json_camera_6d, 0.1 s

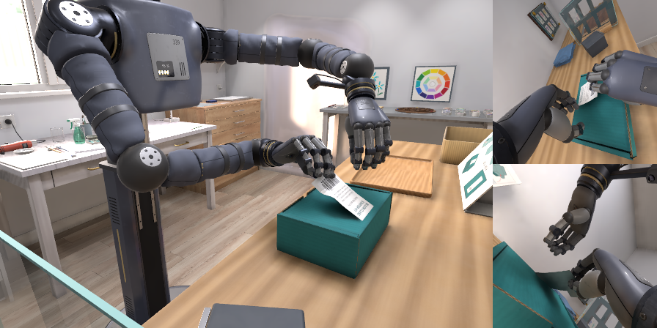R 164 22 619, 38 66 -65, 44 -74 -50, 0, tips 15 41 123, 21 52 125, 5 53 125, -12 48 121, -27 50 109. L 239 -7 654, 2 97 24, 9 -24 97, 29, tips 15 -26 124, 20 -69 125, 4 -71 125, -13 -72 122, -28 -74 109. Base. Camera 1195, -2 -96 -29
{"right": {"position": [0.164, 0.022, 0.619], "rotation": [0.813, 0.098, 0.575, 0.444, -0.742, -0.501], "gripper": 0.000, "thumb": [0.015, 0.041, 0.123], "index": [0.021, 0.052, 0.125], "middle": [0.005, 0.053, 0.125], "ring": [-0.012, 0.048, 0.121], "little": [-0.027, 0.050, 0.109]}, "left": {"position": [0.239, -0.007, 0.654], "rotation": [-0.996, -0.001, 0.088, 0.085, -0.240, 0.967], "gripper": 0.029, "thumb": [0.015, -0.026, 0.124], "index": [0.020, -0.069, 0.125], "middle": [0.004, -0.071, 0.125], "ring": [-0.013, -0.072, 0.122], "little": [-0.028, -0.074, 0.109]}, "base": [0.000, 0.000, 0.000]}

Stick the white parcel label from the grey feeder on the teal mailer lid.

{"right": {"position": [0.155, 0.040, 0.631], "rotation": [0.830, 0.084, 0.552, 0.411, -0.761, -0.501], "gripper": 0.000, "thumb": [0.016, 0.051, 0.120], "index": [0.020, 0.044, 0.121], "middle": [0.004, 0.050, 0.124], "ring": [-0.012, 0.048, 0.120], "little": [-0.027, 0.050, 0.109]}, "left": {"position": [0.217, 0.018, 0.612], "rotation": [-0.988, -0.013, 0.157, 0.154, -0.270, 0.950], "gripper": 0.033, "thumb": [0.015, -0.023, 0.124], "index": [0.020, -0.071, 0.126], "middle": [0.004, -0.071, 0.125], "ring": [-0.013, -0.072, 0.122], "little": [-0.028, -0.074, 0.109]}, "base": [0.000, 0.000, 0.000]}
